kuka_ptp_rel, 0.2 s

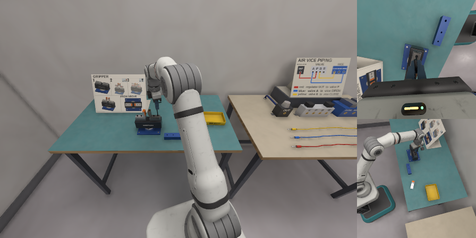R joints -6 34 77 0 69 -86, 673 67 189, 0 0 -100, -100 -3 0, 4. Torso joints 490. Base. Head -17 41. Camera 4 126 669, 72 -21 -66, -29 -96 0

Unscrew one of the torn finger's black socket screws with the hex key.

PTP_REL {A1 -0.07, A2 -0.11, A3 0.17, A4 -0.03, A5 -0.11, A6 23.34}
GRIP(0.3)
